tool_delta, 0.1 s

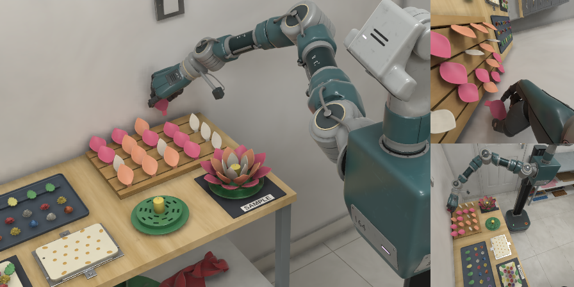R -199 930 1561, -35 78 52, -84 -1 -54, 27, tips 15 18 124, 15 75 125, 7 44 64, -10 41 58, -21 41 52. Base. Camera 1035, -3 57 82, 100 5 0

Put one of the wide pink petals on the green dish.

R495505484499500498485t500507499i500493499m500500500r500500500l500500500 B500500500
